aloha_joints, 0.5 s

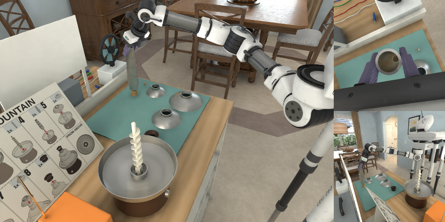R joints 43 101 -79 68 -102 77 35, 965 -105 243, 53 -7 -85, -14 -99 0, 38. Torso joints 644. Base. Camera 351 648 654, 38 -69 -62, -87 -49 0
[0.751, 1.765, -1.379, 1.189, -1.775, 1.352, 0.612, 0.35, 0.644, 0.000, 0.000, 0.000]

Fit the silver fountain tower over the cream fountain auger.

[0.758, 1.876, -1.255, 1.292, -1.674, 1.482, 0.607, 0.22, 0.643, 0.000, 0.000, 0.000]
